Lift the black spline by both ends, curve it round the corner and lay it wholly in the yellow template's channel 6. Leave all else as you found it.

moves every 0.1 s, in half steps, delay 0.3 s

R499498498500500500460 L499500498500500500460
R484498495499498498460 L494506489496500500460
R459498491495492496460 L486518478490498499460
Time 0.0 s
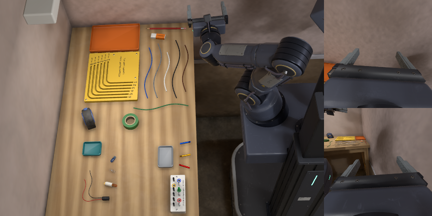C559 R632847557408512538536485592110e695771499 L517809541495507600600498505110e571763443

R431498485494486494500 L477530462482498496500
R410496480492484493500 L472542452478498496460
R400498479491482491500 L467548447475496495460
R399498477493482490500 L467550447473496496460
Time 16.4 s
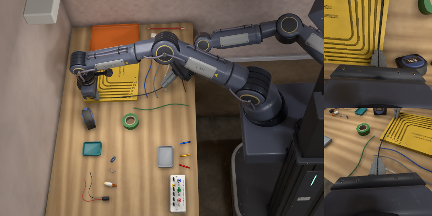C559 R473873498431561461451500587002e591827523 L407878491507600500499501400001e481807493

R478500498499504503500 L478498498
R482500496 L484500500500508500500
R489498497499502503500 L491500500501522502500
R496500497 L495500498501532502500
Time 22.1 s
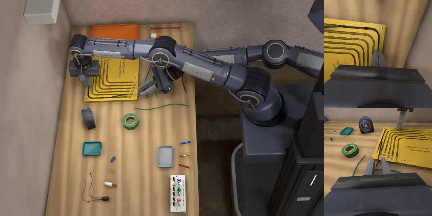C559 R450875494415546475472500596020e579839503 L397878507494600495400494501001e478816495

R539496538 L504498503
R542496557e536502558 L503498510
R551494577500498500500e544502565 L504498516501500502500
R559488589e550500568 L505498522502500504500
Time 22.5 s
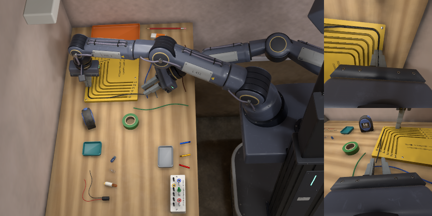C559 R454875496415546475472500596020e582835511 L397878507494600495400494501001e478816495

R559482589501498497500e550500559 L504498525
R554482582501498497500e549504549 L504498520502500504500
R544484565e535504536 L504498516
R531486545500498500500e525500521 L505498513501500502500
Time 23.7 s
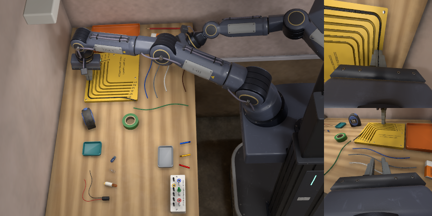C559 R473871526416547474470500596020e601834534 L397878515491600496400491501001e479817499

R524500519499494503500 L504496498488498507500
R528502523499492503500 L504494498482508505500
R532500526499492503500 L504494500480516504500
R533500528499490503500 L504494500478518505500
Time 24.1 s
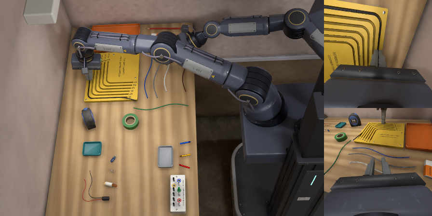C559 R474871527416547473469500595020e602834535 L397877515489599494401489500001e480815500

R530502522499490503500 L504494500477518503500
R523502517499494503500 L504494500477520503500
R515500510 L504496500476520502500
R508498502500498500500 L505496502476520502500
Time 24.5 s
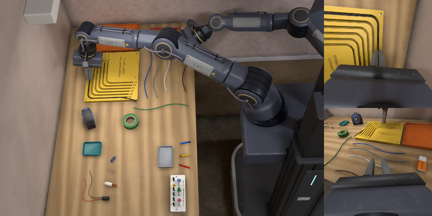C559 R481871533417545468464500593020e607838539 L397877515485597480401487510001e482815505

L505498504475520500500
L505498504475520500500
L503496505476520502500
L504496507476520502500
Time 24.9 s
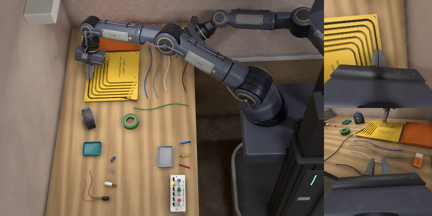C559 R484872536417544464460500592020e609840540 L398876515479591464405489529001e485817511

L504496507478518501500
L504498507480514502500
L504498507485510501500
L506498511495506503500
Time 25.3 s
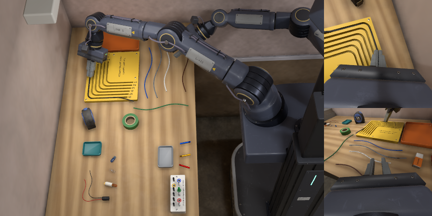C559 R484872536417544464460500592020e609840540 L398876517473584453410495542001e486819515

L505496509
R504496498 L504496507502500504500
L503498505
hold
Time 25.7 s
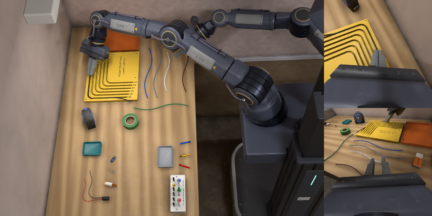C559 R484872536417544464460500592020e609840540 L398876519469579447413499550001e488821519

hold
hold
L503496501495502503500
L502494504489504506500
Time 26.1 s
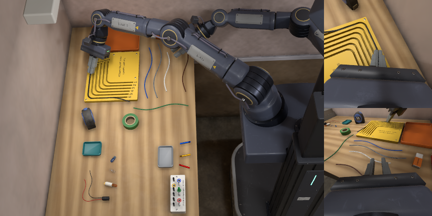C559 R484872536417544464460500592020e609840541 L398876521468579448413497550001e489820519

L502494508486506508500
L501494511486506508500
L503494514489504508500
L504494516493504508500
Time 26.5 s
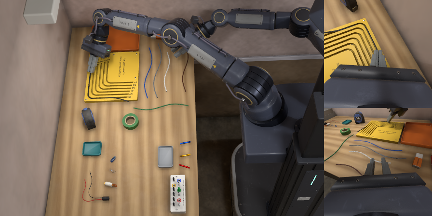C559 R484872536417544464460500592020e609840541 L398875522465575444414498552001e489821521

L504496516497502506500
L503496514500502504500
L503498505502500504500
L503496501
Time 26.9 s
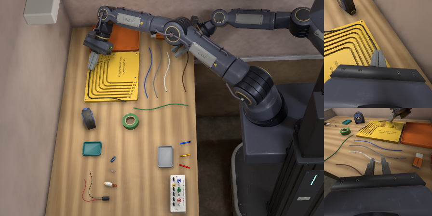C559 R484872536417544464460500592020e609840541 L398875526458568440416497555001e492824525

hold
hold
L503500496513494500500
L503500496528486501500
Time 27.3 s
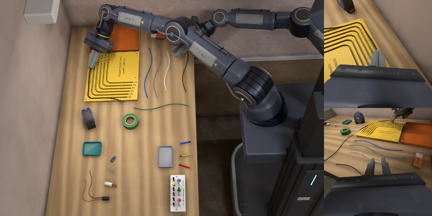C559 R484872536417544464460500592020e609840541 L398875527457568441416495555001e492824525

L504498495533480503500
L505500497532478501500
L503500496530478502500
L503500496530478500500
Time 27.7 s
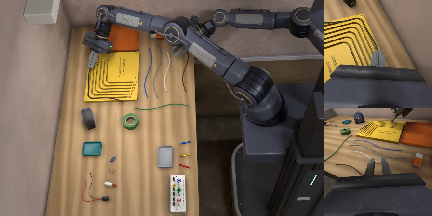C559 R484872536417544464460500592020e609840541 L398875527461575447413488548001e491822523

L504500498530478500500
L504502498530478500500
L503502496530478500500
L503500496530476497500
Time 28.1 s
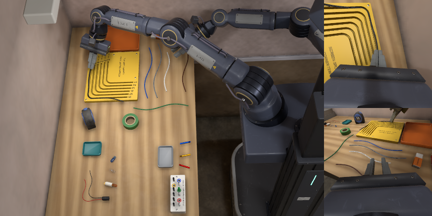C559 R484872536417544464460500592020e609840541 L398876527468585459407479529001e489819519

L503500496529478496500
L503500496527478495500
L503500496527480495500
L504502498527482495500
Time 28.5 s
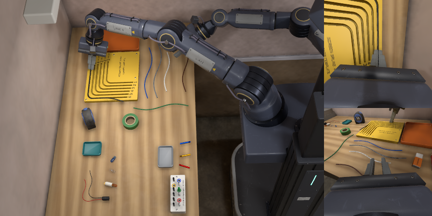C559 R484872536417544464460500592020e609840541 L398876527475594475403476506001e486816512

L503500496528482494500
L503502496527484492500
L501500497518490495500
hold
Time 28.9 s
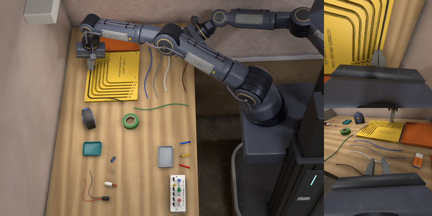C559 R484872536417544464460500592020e609840541 L398877527482598491403481487001e483815506

hold
hold
L504496498500500500512
hold
hold
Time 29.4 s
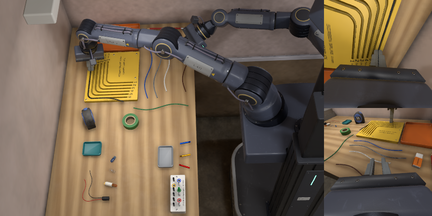C559 R484872536417544464460500592020e609840541 L398877527484599498403484482001e482815504

hold
hold
hold
L510480497
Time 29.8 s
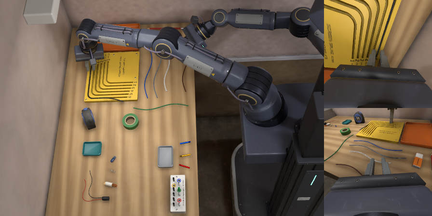C559 R484872536417544464460500592020e609840541 L398877527485599498403484482013e482815504

L513466500503500501500
L511468503515500499500
L505488509529498498487
L499496510535498497500
L500496513537498496500
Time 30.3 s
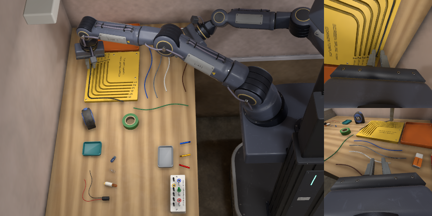C559 R484872536417544464460500592020e609840541 L399873527484599500403485481013e483811504

L498498513537498496500
L499500512535498497500e490500473
L499500512533500498500e489502476
L499498510529500498500
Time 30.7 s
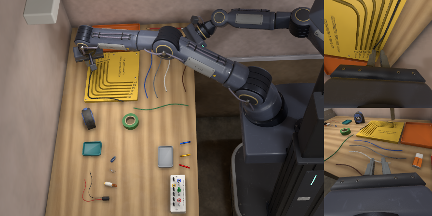C559 R484872536417544464460500592020e609840541 L399873530487595528403493477002e482806496

L500500504517500498500
hold
L503496501503500501500
L504496498
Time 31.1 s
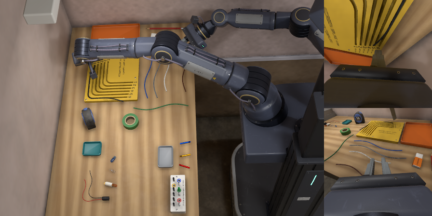C559 R484872536417544464460500592020e609840541 L398873532488588545403500476000e481807491

hold
hold
L506494474492502507500
L512490450483504516500
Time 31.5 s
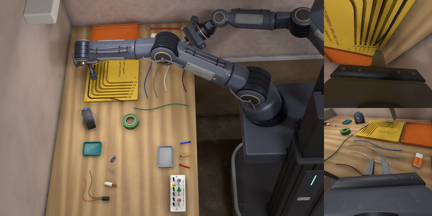C559 R484872536417544464460500592020e609840541 L398873533488588546403500476000e481806491

L517486434477504521500
L518492429476506522500
L518496424474506523500
L519498426472506524500
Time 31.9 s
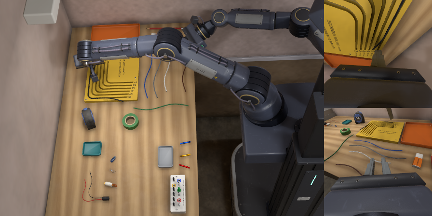C559 R484872536417544464460500592020e609840541 L400872524481591538403488478000e486797490

L519498426472506524500
L517500427473506521500
L516502425473504521500
L517504430472504520500
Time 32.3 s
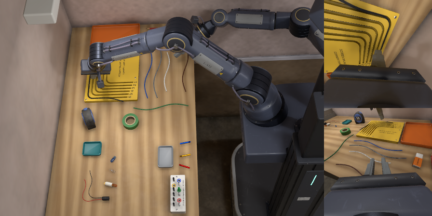C559 R484872536417544464460500592020e609840540 L403872511468592523405471486000e492787489

L517508434474504519500
L514512447481504515500
L511516469489502508500
L506514486
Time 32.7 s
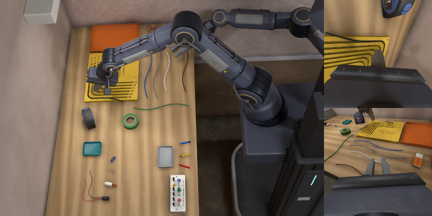C559 R484872536417544464460500592020e609840540 L406873496455589506411455497000e499780489

L504512498
L502510499
hold
hold
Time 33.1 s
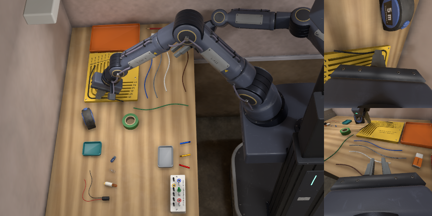C559 R484872536417544464460500592020e609840540 L408876491450587500413450501000e501779489

hold
L504500498
L508498498
L515498499
L521498498
L524498498
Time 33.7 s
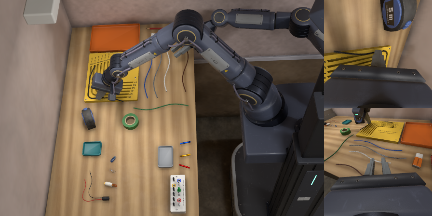C559 R484872536417544464460500592020e609840540 L408877491450587500413450501000e501779489

L524498498
L526498497
L526498497
L524496498
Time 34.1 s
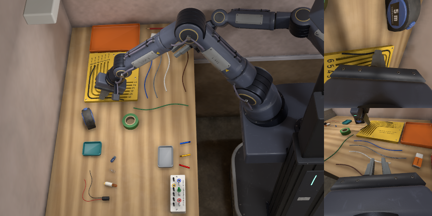C559 R484872536417544464460500592020e609840540 L412877491450587500413450501000e503777489

L524496498
L524498498
L524498498
L523498497
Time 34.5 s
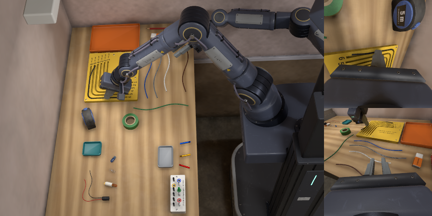C559 R484872536417544464460500592020e609840540 L417877491450587500413450501000e505775488

L526498497
L524496498
L524498498
L524498498
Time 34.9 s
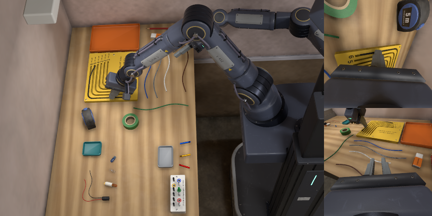C559 R484872536417544464460500592020e609840540 L422877491450587500413450501000e509772487

L523498497
L526498497
L524498498
L521498498
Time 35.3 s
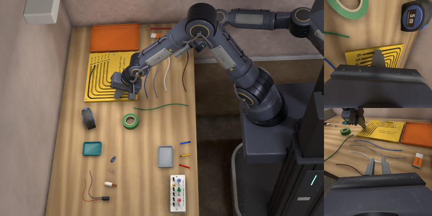C559 R484872536417544464460500592020e609840540 L426877490450587500413450501000e511770487

L520498498
L512494498
L506490499
L501484497
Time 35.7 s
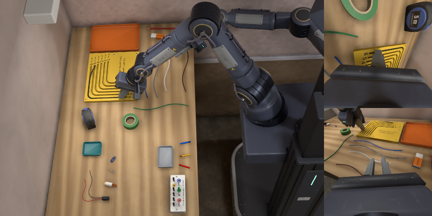C559 R484872536417544464460500592020e609840540 L431877490450587500413450501000e514769486

L499480498
hold
L502494499
hold
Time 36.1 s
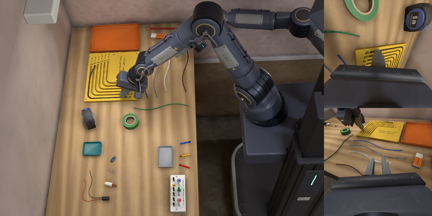C559 R484872536417544464460500592020e609840540 L432874490450587500413450501000e515767485

hold
hold
hold
L500498500
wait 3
L489494506490506499500
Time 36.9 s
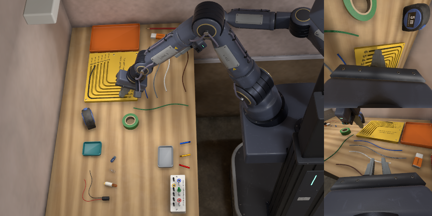C559 R484872536417544464460500592020e609840540 L431873490450587500413450501000e516767485

L474490514479514500500
L463490520474518498500
L460492519471518497500e480528556
L459494520470518496500
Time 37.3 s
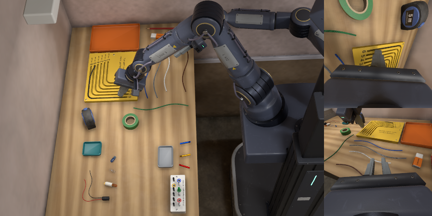C559 R484872536417544465461500592020e609840540 L429873491451587498413451506000e516768486

L458496523469520494500
L459496520469520494500
L459498520472518495500
L459498520472518495500
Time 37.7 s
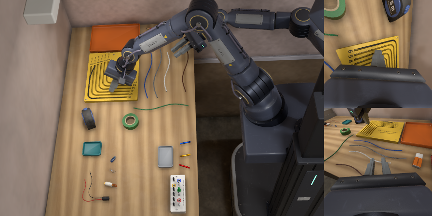C559 R484872536417544464461500592020e609840540 L420872496452587486414457528000e512773496

L457498521471520493500
L457500521470520491500
L457500521470518491500
L459502520472518490500
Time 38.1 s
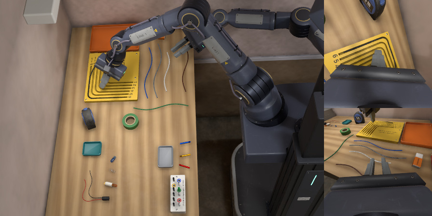C559 R484872536417544465461500592020e609840540 L411872501454585474417470548000e506781505

L460502522472518490500
L465506519475516491500
L472510515480512493500
L484512509
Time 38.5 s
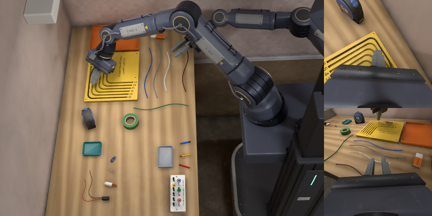C559 R484872536417544465461500592020e609840541 L400872506457581461424491565000e497795513

L495512503497502499500
L502510499
L502508499
hold
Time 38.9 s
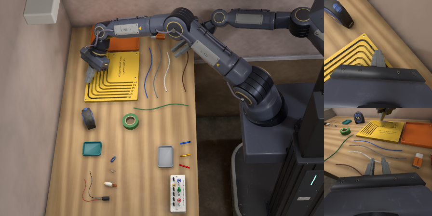C559 R484872536417544465461500592020e609840541 L396875509457579456428500569000e493803515

L502502499
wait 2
L501500502
L501496506
L503496514
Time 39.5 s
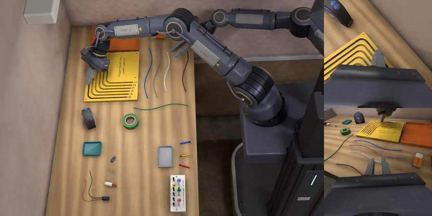C559 R484872536417544464460500592020e609840540 L396876509457579456428500569000e493804515

L503496519
L504496520
L504498520
L504498520
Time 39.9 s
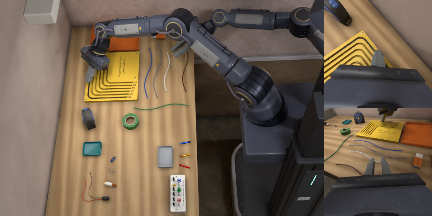C559 R484872536417544464460500592020e609840540 L396876511457579456428500569000e493804516

L503498519
L502496521
L504498520
L504498520
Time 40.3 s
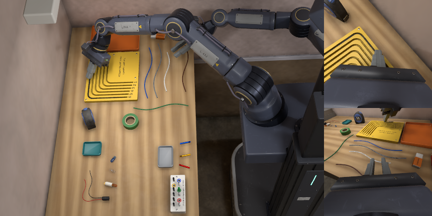C559 R484872536417544464460500592020e609840541 L397876516457579456428500569000e493807518

L503498519
L502496520
L502498517
L503498510
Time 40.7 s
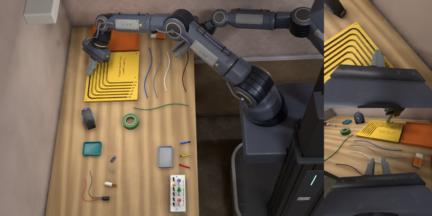C559 R484872536417544464460500592020e609840541 L397876521457579456428500569000e493809519

hold
hold
hold
hold
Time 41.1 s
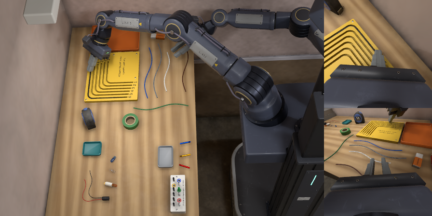C559 R484872536417544464460500592020e609840541 L397876524457579456428500569000e492811520

L503496505
L503494514
L503494519
L504494520
L506494520
L505494518
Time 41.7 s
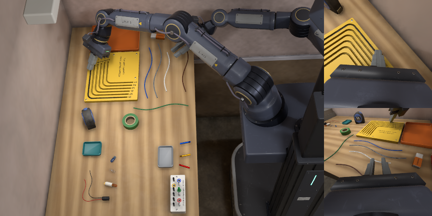C559 R484872536417544464460500592020e609840541 L397876527457579456428500569000e492813520

L503498510
L501502502
L501502497
L500500496
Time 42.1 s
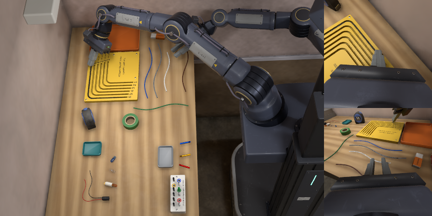C559 R484872536417544464461500592020e609840541 L397875530457579456428500569000e492815521

L499500494
L501502493
L501502493
L501500493
